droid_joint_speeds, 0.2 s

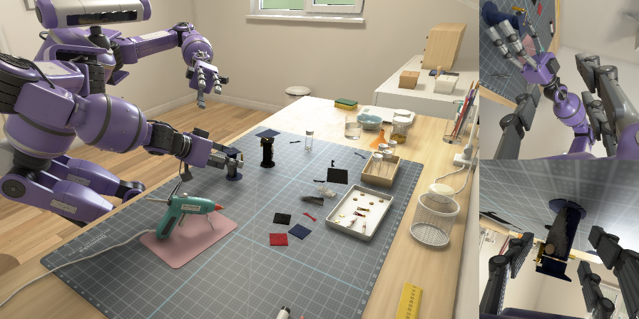R joints 120 130 -119 133 -33 -5 108, 534 -347 63, 78 35 -52, -47 88 -12, 71. L joints 125 65 -87 124 2 5 24, 484 -189 223, -4 -98 -20, 42 -20 89, 56. Torso joints 249. Camera 416 -1229 536, 15 87 -47, 98 -18 -2

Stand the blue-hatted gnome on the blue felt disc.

[-0.36, 0.26, 0.47, 0.13, 0.14, 0.20, -0.02, 0.45, 0.00, 0.00, 0.00, 0.00, 0.00, 0.00, 0.00, 0.56, 0.000]
